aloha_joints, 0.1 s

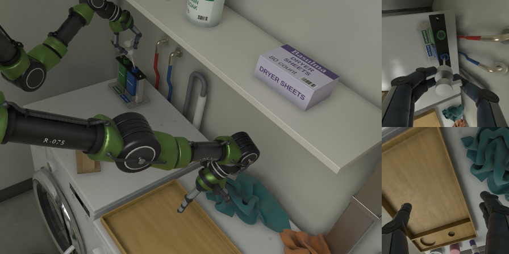R joints -5 55 20 3 -115 5, 661 -165 138, 0 0 -100, 100 0 0, 126, tips 0 -75 146, 12 74 147, -12 74 147. L joints 38 20 99 35 -71 148, 598 512 269, 31 -5 -95, 95 4 31, 27, tips 0 22 145, 12 -24 146, -12 -21 147. Torso joints 776. Base. Camera 233 -753 1086, 36 65 -67, 92 -35 15
[0.669, 0.345, 1.729, 0.604, -1.239, 2.580, 0.22, 0.000, 0.022, 0.145, 0.012, -0.024, 0.146, -0.012, -0.021, 0.147, -0.084, 0.964, 0.351, 0.060, -2.011, 0.090, 1.00, 0.000, -0.075, 0.146, 0.012, 0.074, 0.147, -0.012, 0.074, 0.147, 0.776, 0.000, 0.000, 0.000]

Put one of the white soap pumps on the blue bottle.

[0.648, 0.391, 1.602, 0.571, -1.219, 2.575, 0.09, 0.000, 0.014, 0.143, 0.012, -0.022, 0.146, -0.012, -0.010, 0.143, -0.084, 0.962, 0.355, 0.060, -2.013, 0.090, 1.00, 0.000, -0.075, 0.146, 0.012, 0.074, 0.147, -0.012, 0.074, 0.147, 0.776, 0.000, 0.000, 0.000]
